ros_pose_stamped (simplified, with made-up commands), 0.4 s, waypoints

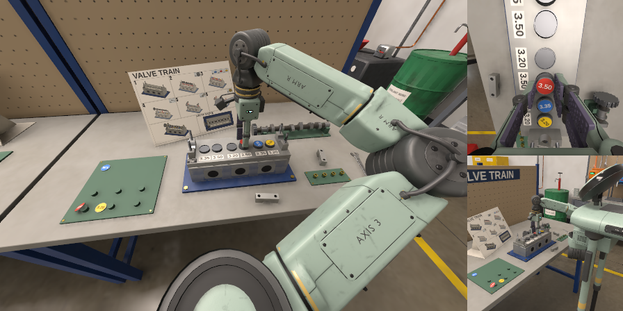R 632 -94 140, 0 0 -100, 100 0 0, 29. Base. Head -7 45. Camera 237 -10 460, 70 -9 -70, -12 -99 0
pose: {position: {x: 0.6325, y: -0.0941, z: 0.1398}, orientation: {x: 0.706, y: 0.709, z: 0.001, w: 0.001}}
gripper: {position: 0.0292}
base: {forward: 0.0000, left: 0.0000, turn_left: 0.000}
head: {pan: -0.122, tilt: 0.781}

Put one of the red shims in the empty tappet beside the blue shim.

pose: {position: {x: 0.6326, y: -0.0933, z: 0.1340}, orientation: {x: 0.705, y: 0.709, z: 0.001, w: 0.000}}
gripper: {position: 0.0263}
base: {forward: -0.0001, left: -0.0001, turn_left: 0.000}
head: {pan: -0.121, tilt: 0.781}
